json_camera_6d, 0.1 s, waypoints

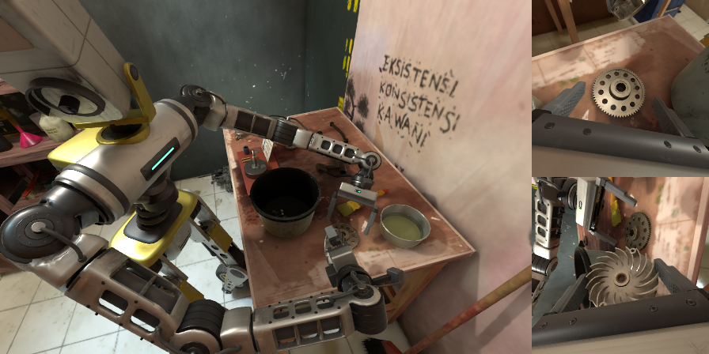R 186 187 617, 7 -19 98, 41 90 14, 106. L 259 148 763, -33 94 1, -85 -30 43, 110. Base. Camera 1474, -9 -72 -69
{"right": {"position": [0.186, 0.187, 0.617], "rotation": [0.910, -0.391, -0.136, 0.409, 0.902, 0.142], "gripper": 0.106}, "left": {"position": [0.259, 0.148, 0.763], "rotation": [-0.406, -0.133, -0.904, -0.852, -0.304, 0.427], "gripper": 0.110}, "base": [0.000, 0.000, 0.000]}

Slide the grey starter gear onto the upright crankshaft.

{"right": {"position": [0.187, 0.186, 0.617], "rotation": [0.906, -0.400, -0.142, 0.418, 0.898, 0.136], "gripper": 0.096}, "left": {"position": [0.258, 0.147, 0.765], "rotation": [-0.422, -0.124, -0.898, -0.843, -0.310, 0.439], "gripper": 0.110}, "base": [0.000, 0.000, 0.000]}
